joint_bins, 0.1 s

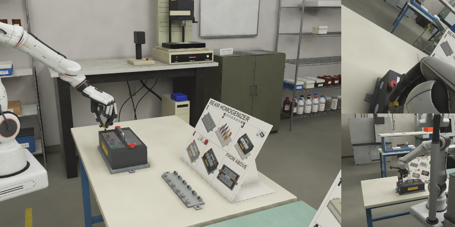R joints -19 -9 133 -58 45 70, 514 64 134, 0 0 -100, 87 -50 0, 5, tips 22 52 177, 34 78 178, 9 78 178, -15 61 79, -31 59 72. Torso joints 529. Camera -135 -1315 625, 58 76 -29, 80 -60 0

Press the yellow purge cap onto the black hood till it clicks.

126 128 128 124 130 131 0 128 128 128 128 128 128 128 128 128 128 128 128 128 128 128 128
